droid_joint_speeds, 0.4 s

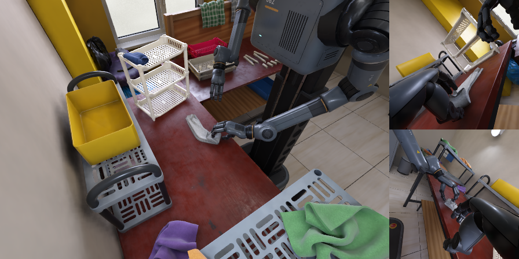R joints -60 65 -23 124 -21 13 31, 186 -224 87, 16 20 -97, 63 74 25, 52, tips 17 13 124, 27 81 125, 6 81 125, -16 81 121. L joints -41 4 -33 91 -55 24 31, 302 -30 33, 45 -41 -79, -59 53 -61, 43, tips 17 -17 123, 26 -76 125, 6 -76 124, -15 -77 121. Torso joints 755. Base. Camera 666 444 743, -29 -59 -75, -88 47 -3

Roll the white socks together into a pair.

[0.00, 0.00, 0.00, 0.00, 0.00, 0.00, 0.00, 0.46, 0.000, 0.000, 0.000, 0.000, 0.000, 0.000, 0.000, 0.000, 0.000, 0.000, 0.000, 0.000, 0.02, -0.02, 0.01, -0.04, 0.01, 0.01, -0.02, 0.88, 0.000, -0.024, 0.000, -0.002, 0.027, 0.000, 0.000, 0.027, 0.000, 0.002, 0.027, 0.000, 0.000, 0.000, 0.000, 0.000]
